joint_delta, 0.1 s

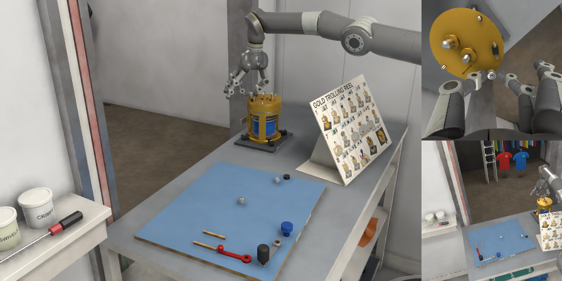R joints 3 75 -16 19 -14 94 -79, 871 -90 1007, 13 -4 -99, 73 68 7, 17, tips 0 -21 175, 30 96 176, 0 19 178, -30 95 176. Torso joints 818. Base. Camera 98 1320 1522, 52 -75 -41, -83 -56 -4

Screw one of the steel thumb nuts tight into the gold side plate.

R501496507509501492466501t500498500i500503499m500501500r500501499 B500500500
